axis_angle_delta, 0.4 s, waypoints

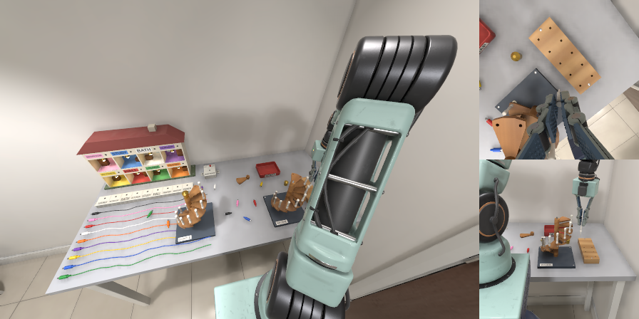R 405 -309 188, 2 -1 -100, -45 -89 0, 8. Base. Camera 2 118 729, 73 -15 -67, -21 -98 0

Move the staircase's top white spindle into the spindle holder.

position: -0.8 -3.0 -6.1; rotation: -0.61 -0.79 0.04 1.3; gripper: 0.0
base: 0.0 0.0 0.0
